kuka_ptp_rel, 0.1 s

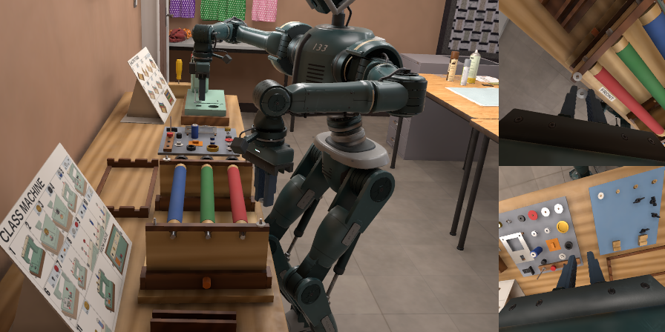R joints 103 75 -96 127 -83 93 -109, 350 -298 232, 0 1 -100, 33 94 1, 21. L joints 100 67 -100 75 -86 90 18, 487 482 216, 0 -1 -100, 18 -98 1, 19. Torso joints 386. Base. Camera 918 1310 651, -40 -84 -37, -91 41 5

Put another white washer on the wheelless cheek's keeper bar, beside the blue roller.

R: PTP_REL {A1 -0.04, A2 0.04, A3 -0.03, A4 -0.09, A5 -0.02, A6 -0.04, A7 -0.13}
L: PTP_REL {A1 0.01, A2 -0.08, A3 -0.01, A4 -0.01, A5 -0.01, A6 0.03, A7 0.07}
L: GRIP(13.1)
SET_base({forward -0.6, left 5.3, turn_left -0.63})
